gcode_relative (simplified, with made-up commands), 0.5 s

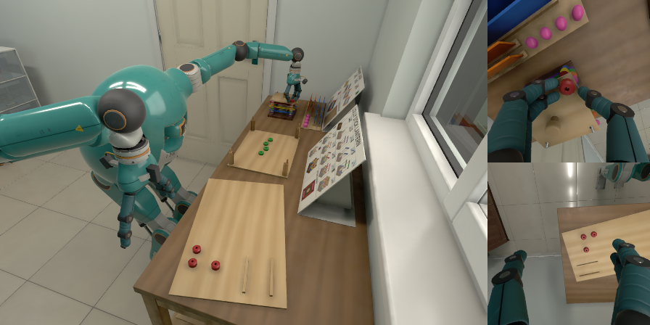R 365 -471 251, 0 0 -100, 0 100 0, 126, tips 0 -75 146, 12 74 147, -12 74 147. L 499 645 122, 1 0 -100, -52 -86 0, 28, tips 0 22 145, 12 -24 147, -12 -21 146. Base. Camera 673 -791 666, -24 79 -57, 95 31 3

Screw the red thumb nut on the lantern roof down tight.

T2 G91 G1 X6.6 Y-2.7 Z0.4 A-0.2 B0.4 C25.1 S29.3
T2 M100 (index) 0.0 -1.3 0.0
